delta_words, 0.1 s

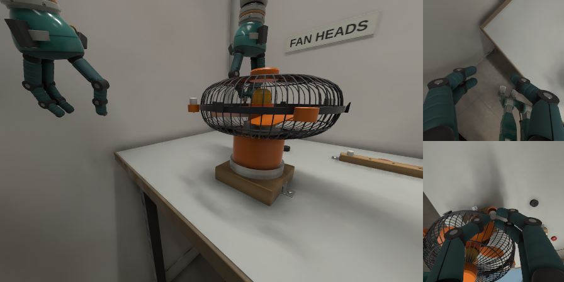R 92 -22 397, -1 100 2, 86 0 51, 8, tips 0 -14 145, 12 13 147, -12 8 146. L -266 14 295, -3 96 27, 100 2 1, 58, tips 0 38 146, 12 -37 147, -12 -37 146. Base. Head 15 16. Camera 163, 0 27 96, 100 0 0

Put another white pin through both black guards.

R right 9 up 9 away 5 tipnear 3 tipleft 4 open 15t500494500i500506500m500510501 L right 0 tipaway 0 open 1t500500500i500500500m500500500 B500500500
